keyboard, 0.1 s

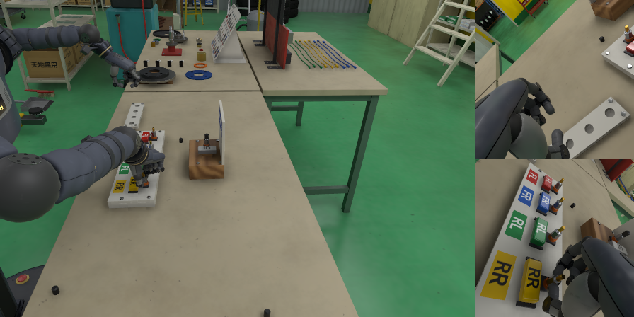R -235 583 810, 1 100 5, 17 -5 98, 2, tips 18 34 106, 18 58 108, 6 43 64, -10 41 57, -22 41 52. L -399 498 1286, 6 100 0, -100 6 2, 14, tips 17 -27 106, 18 -67 108, 7 -44 74, -10 -40 66, -21 -39 60. Base. Camera 621, 2 52 85, 100 -3 0

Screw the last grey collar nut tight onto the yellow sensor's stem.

R> e7 x2 middle 0 1 0 L> x1
